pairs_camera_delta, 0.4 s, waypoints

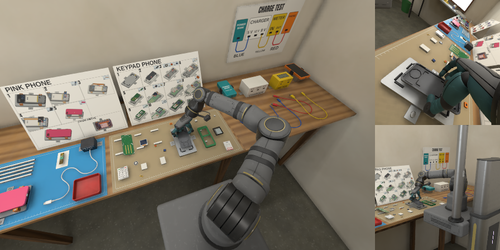R -21 50 797, 6 76 65, -95 24 -19, 31, tips 13 10 91, 13 69 92, 5 38 54. Base. Camera 692, 0 -62 -78

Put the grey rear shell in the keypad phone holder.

position x=-2 y=+10 z=+7 rotation rx=-0.4 ry=-0.6 rz=-0.9 grip=-15 thumb thumb_x=+0 thumb_y=+3 thumb_z=+0 index index_x=+1 index_y=-4 index_z=+0 middle middle_x=+0 middle_y=+0 middle_z=+0
